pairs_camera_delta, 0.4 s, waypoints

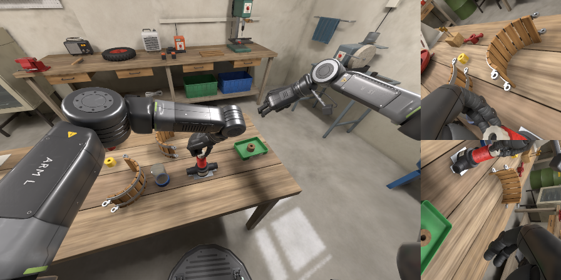R 259 -121 604, 4 19 98, -97 22 -1, 50, tips 15 14 124, 24 79 125, 6 79 125, -10 40 66, -22 39 60. L -36 52 566, 0 70 72, 96 21 -19, 23, tips 15 -28 124, 24 -65 125, 6 -66 125, -10 -40 62, -21 -39 56. Base. Head -4 42. Camera 585, 0 -70 -72

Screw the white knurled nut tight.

R: position x=+0 y=+0 z=-1 grip=+1 thumb thumb_x=+0 thumb_y=+0 thumb_z=+0 index index_x=+0 index_y=+0 index_z=+0 middle middle_x=+0 middle_y=+0 middle_z=+0 ring ring_x=+0 ring_y=+0 ring_z=+0 little little_x=+0 little_y=+1 little_z=+0 | L: position x=-1 y=+0 z=+0 rotation rx=-0.2 ry=+34.5 rz=+34.9 grip=-15 thumb thumb_x=+2 thumb_y=-19 thumb_z=-6 index index_x=-1 index_y=+11 index_z=-3 middle middle_x=+0 middle_y=+11 middle_z=-4 ring ring_x=+0 ring_y=+0 ring_z=-4 little little_x=+0 little_y=+0 little_z=-2 | base forward=+0 left=+0 turn_left=+0.0
